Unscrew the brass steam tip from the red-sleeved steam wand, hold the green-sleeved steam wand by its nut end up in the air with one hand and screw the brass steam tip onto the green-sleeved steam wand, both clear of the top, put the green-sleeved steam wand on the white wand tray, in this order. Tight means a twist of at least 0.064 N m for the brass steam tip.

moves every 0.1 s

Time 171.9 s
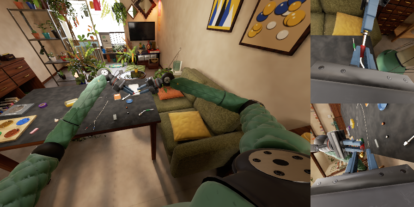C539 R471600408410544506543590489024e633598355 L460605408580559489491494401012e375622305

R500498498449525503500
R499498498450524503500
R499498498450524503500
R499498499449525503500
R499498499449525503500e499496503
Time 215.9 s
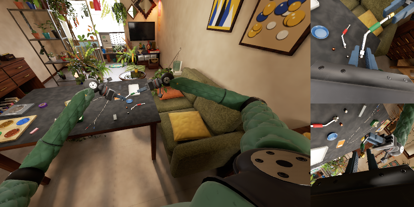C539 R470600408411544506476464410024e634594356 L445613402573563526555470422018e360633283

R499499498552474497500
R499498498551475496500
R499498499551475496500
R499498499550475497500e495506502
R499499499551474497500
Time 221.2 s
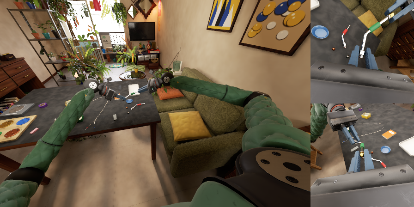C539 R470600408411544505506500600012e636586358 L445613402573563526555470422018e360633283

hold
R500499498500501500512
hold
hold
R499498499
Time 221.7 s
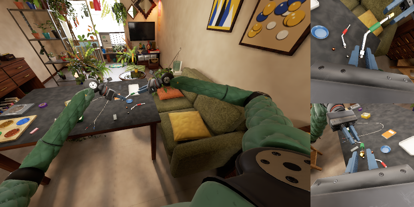C539 R470600408411544506507500600024e636586357 L445613402573563526555470422018e360633283

R499498499504498500500
R499498499521490499500
R499498498539481498500e495506502
R499498498548476497500
R500498499550475497500
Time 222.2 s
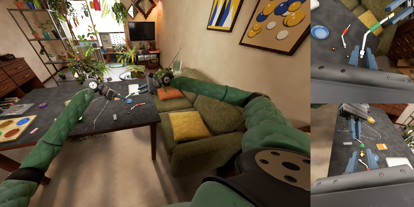C539 R470600408410544506479447583024e636587357 L445613402573563526555470422018e360633283

R500498499551475497500
R499499498551475497500
R499498498551476497500
R499498499550476497500
R500498499550476497500e494506502
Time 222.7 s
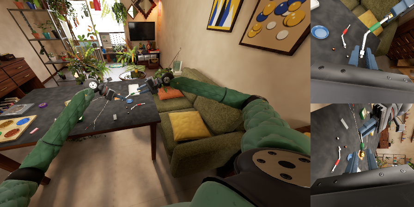C539 R470600408411544506455411494024e635591357 L445613402573563526555470422018e360633283

R500499498550475497500
R500498498551475497500
R499498499550476497500
R499499499551475497500
R499499499550475497500
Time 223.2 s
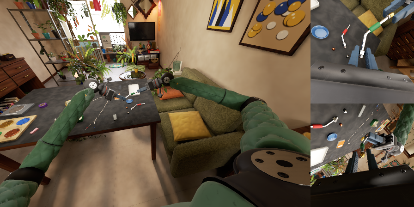C539 R470600408411544506476463410024e634594356 L445613402573563526555470422018e360633283

R500498499550476497500
R500498498549476497500e496506501
R499498498549475497500
R499498499551475497500
R499499499551475497500
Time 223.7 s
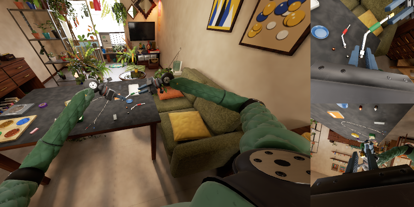C539 R470600408411544506519551416024e634597356 L445613402573563526555470422018e360633283

R500498498550475497500
R500498498550475497500e496506501
R499498498550476497500
R499498499550476497500
R499499499547477497500
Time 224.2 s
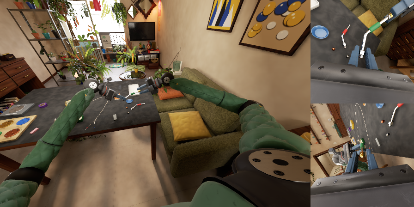C539 R470600408410544506544590502024e633599355 L445613402573563526555470422018e360633283

R500499499530485498500
R500498499512494499500
hold
hold
R499499498500500500476
hold
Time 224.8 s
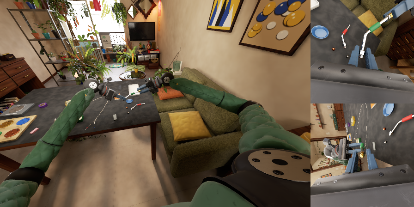C539 R470600408411544506544587522024e633600355 L445613402573563526555470422018e360633283

hold
hold
R500498499497502500500
R500498499480510501500
R500498499463518502500
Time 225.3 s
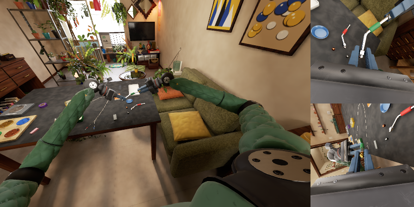C539 R470600408411544506545590500012e633599355 L445613402573563526555469422018e361633284

R499498498454523503500e498497503
R499498498453523503500
R500498498453523503500
R499498499452524503500
R499498499453523503500
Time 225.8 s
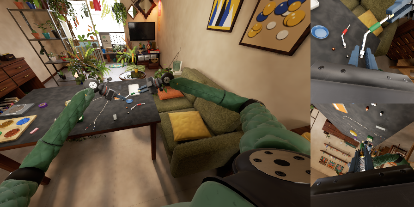C539 R470600408411544506521553418012e633597356 L445612402573563526555469422018e360633284

R499498499452524503500
R499499498453523503500
R499498498452524503500
R499498498453523502500e497496504
R499498499453523502500
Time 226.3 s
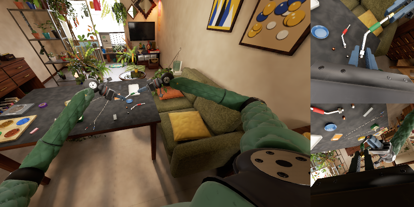C539 R470600408411544506479470407012e634595356 L445612402573563526555469422018e360633283

R499499499453523503500
R500499499453524503500
R500498499452524503500
R499498499452524503500
R499498498452524503500
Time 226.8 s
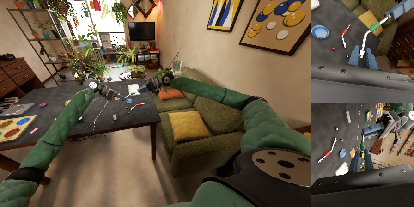C539 R470600408410544506456413478012e635592356 L445613402573563526555469422018e360633283

R499498498452523503500e497496504 L500498499501501500500
R499498499453523503500 L500498499
R499498499453523503500
R499499498453523503500
R499499498454522502500
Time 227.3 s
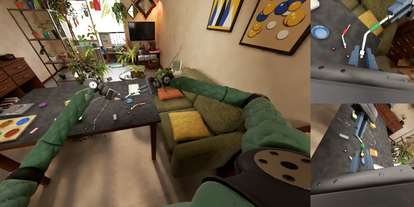C539 R470600408410544506471432568012e635589357 L445612402573564526555470422018e360633284

R499498499459520502500
R499498499467516502500
R499499499475513501500
R499499498481510501500
R499498498486507501500
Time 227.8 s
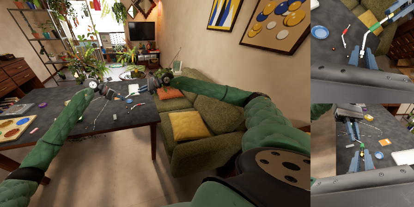C539 R470600408411544506494474596012e636587357 L445612402573564526554470422018e360633284

R499498499490505501500
hold
R499499499498501500500
hold
hold
R499498498500500500520
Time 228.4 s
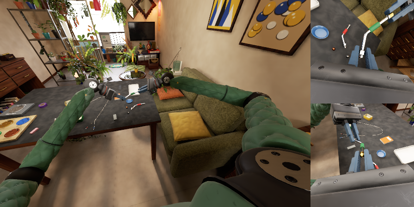C539 R470600408410544506497480598012e636587357 L445612402573564526554470422018e360633284

hold
hold
R499498499
R501497499 L498500500
R508494498 L491505508
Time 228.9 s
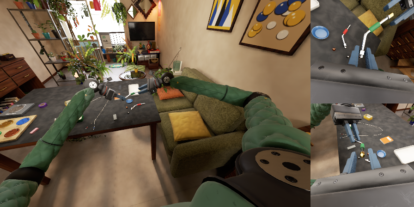C539 R470599408410544506497481598032e636587357 L445613403573563526554470421018e361633284

R517490497 L484509518499499500500
R529484497 L486508522498493502500
R537480497 L494505522498487504500
R542477496 L499504526498484505500
R541478495 L500504532497483505500e514491521
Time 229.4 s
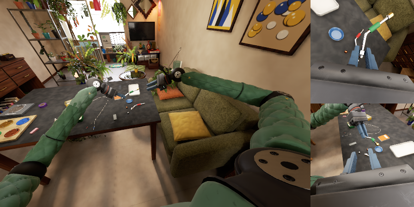C539 R488591406410544506497480598032e648580348 L440617416564568536569470434018e362630288

R535481497 L500505538496482506500e519489526
R527485498 L501506541496482506500
R518489498 L501505542497482506500
R512492498 L500505541497482506500
L501504540497482506500
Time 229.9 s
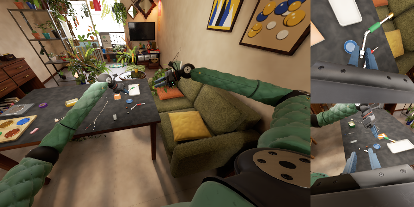C539 R500585406411544506497481598032e657573339 L441622438543577547589475462018e370623301

R502497498 L501504540497482506500
R499498498 L501504540497481506500
L501504540497482506500
R499498498 L501504539497482506500
L501504539497482506500e543478533
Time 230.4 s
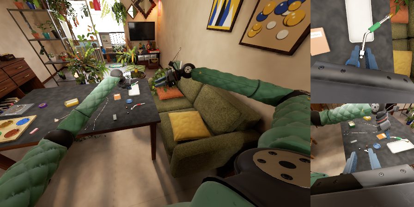C539 R500585405410544506497481598032e657573339 L441625460518584552598483494018e384612316

L501503538497482506500
L501504535497482506500
L500503528497482506500
L499505521497483506500
L499511520497485505500e543468522
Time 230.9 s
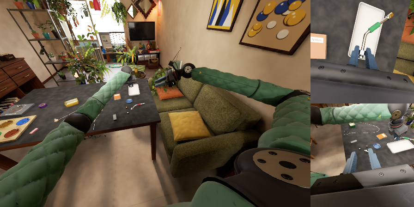C539 R499585405410544506497481598032e657572338 L441629476493588547596494526018e404599329

L501519520498487504500e545463523
L499520512499488504500e540471518
L497517503499490503500e534486511
L498510498499494502500e527493507
L499502497
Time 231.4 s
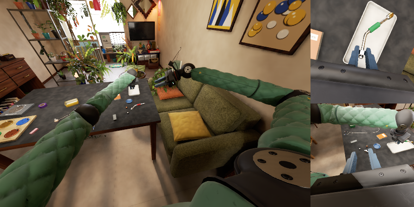C539 R499585405410544506497481598032e657573338 L441638481481589542591500542018e416589335

hold
hold
L501507498
L500515498
L500518498
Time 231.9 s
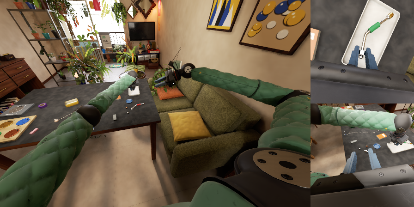C539 R499585405410544506497481598032e657572338 L441643481481589542591500542018e417590335

L500514498
L500512498
L499508497
L499504497
hold
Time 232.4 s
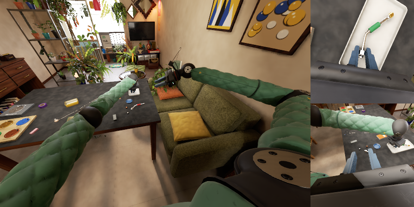C539 R499585405410544506497481598032e657573338 L441649481481588543591500542018e418593335

hold
L500498498500500500513
hold
hold
hold
L499496497
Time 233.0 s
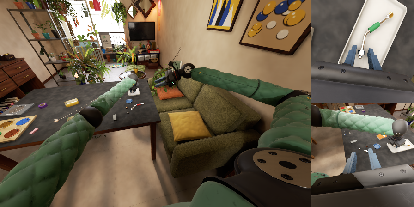C539 R499585405410544506497481598032e657573338 L441649481481588543591500542031e418593335

L500484496
L500470495
L502458493
L504453490
L504453489
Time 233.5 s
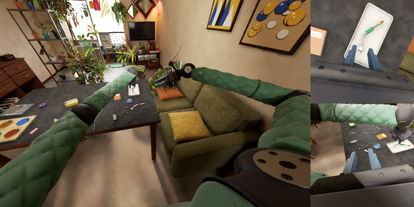C539 R499585405410544506497481598032e657572338 L442631478480588543591500542031e411588334

L504460488
L504466490e504491503
L503472492
L502484494
hold
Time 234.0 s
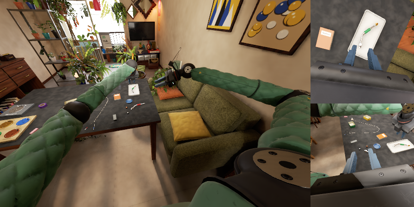C539 R499585405410544506497481598032e657573338 L444618475481588543591500542031e406584334

hold
hold
hold
hold
hold
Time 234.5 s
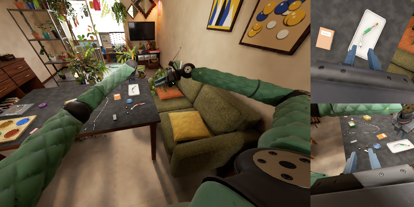C539 R499585405410544506497481598032e657573338 L444618475481588543591500542031e406584334

L499498498
hold
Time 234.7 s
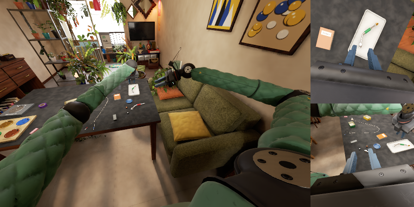C539 R499585405410544506497481598032e657573338 L444618475481588543591500542031e406584334

hold
hold
hold
hold
hold
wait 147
done
